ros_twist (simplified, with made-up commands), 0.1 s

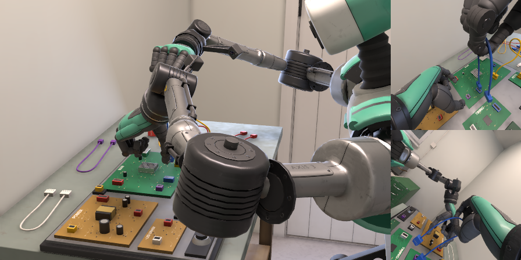R 504 -20 220, 9 66 -74, -10 75 65, 0, tips 17 42 107, 19 51 108, 7 45 63, -10 43 56, -22 42 51. L 530 28 110, -9 -36 -93, -97 24 0, 32, tips 15 -14 124, 16 -79 125, 7 -43 74, -10 -40 66, -21 -39 59. Base. Camera 177 1005 514, 25 -91 -32, -97 -26 0

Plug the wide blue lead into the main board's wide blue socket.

right_twist: {linear: {x: -0.006, y: 0.011, z: -0.024}, angular: {x: 0.04, y: 0.03, z: -0.01}}
right_gripper: {position: 0.000}
right_thumb: {thumb_x: 0.000, thumb_y: 0.000, thumb_z: 0.000}
right_index: {index_x: 0.000, index_y: 0.000, index_z: 0.000}
right_middle: {middle_x: 0.000, middle_y: 0.000, middle_z: 0.000}
right_ring: {ring_x: 0.000, ring_y: 0.000, ring_z: 0.000}
right_little: {little_x: 0.000, little_y: 0.000, little_z: 0.000}
left_twist: {linear: {x: 0.002, y: -0.003, z: -0.002}, angular: {x: 0.00, y: 0.00, z: 0.00}}
left_gripper: {position: 0.032}
left_thumb: {thumb_x: 0.000, thumb_y: 0.000, thumb_z: 0.000}
left_index: {index_x: 0.000, index_y: 0.000, index_z: 0.000}
left_middle: {middle_x: 0.000, middle_y: 0.000, middle_z: 0.000}
left_ring: {ring_x: 0.000, ring_y: 0.000, ring_z: 0.000}
left_little: {little_x: 0.000, little_y: 0.000, little_z: 0.000}
cmd_vel: {linear: {x: 0.000, y: 0.000}, angular: {z: 0.00}}
